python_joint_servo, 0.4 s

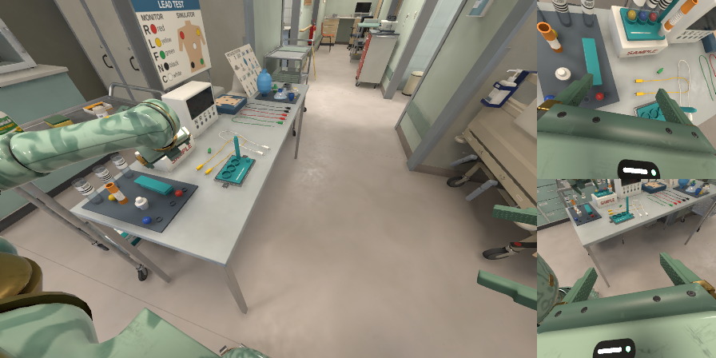R joints 25 44 18 136 -111 100 -61, 416 -215 256, 36 82 -44, 93 -32 17, 110. L joints 66 80 -52 128 89 -128 -21, 470 479 175, 38 57 -73, 92 -34 21, 110. Torso joints 235. Base. Camera 186 32 492, 66 28 -70, 39 -92 0
right.servo_j([0.438, 0.776, 0.308, 2.366, -1.934, 1.746, -1.057])
right.gripper.move(0.110)
left.servo_j([1.158, 1.396, -0.908, 2.232, 1.559, -2.234, -0.371])
left.gripper.move(0.110)
torso.move(0.235)
base.move(0.000, 0.000, 0.000)

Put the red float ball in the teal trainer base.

right.servo_j([0.440, 0.777, 0.309, 2.366, -1.933, 1.746, -1.056])
left.servo_j([1.235, 1.410, -1.000, 2.219, 1.714, -2.371, -0.423])
